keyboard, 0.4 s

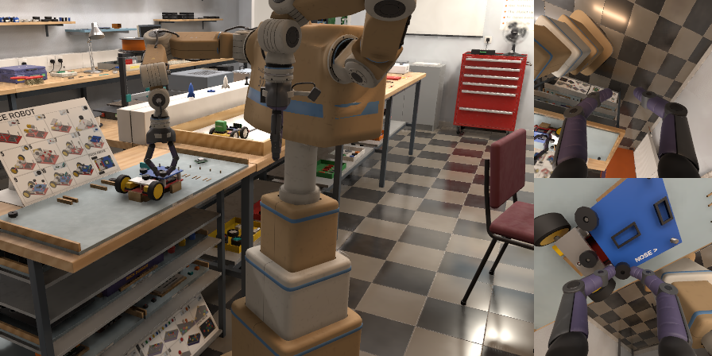R -326 500 1544, 0 100 0, 88 0 47, 18, tips 0 -18 145, 0 17 146. L 25 287 1044, 0 100 0, -9 0 -100, 31, tips 0 24 146, 0 -23 147. Base. Camera 588, 0 32 95, 100 -2 0

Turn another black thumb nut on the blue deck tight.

R> e46 x15
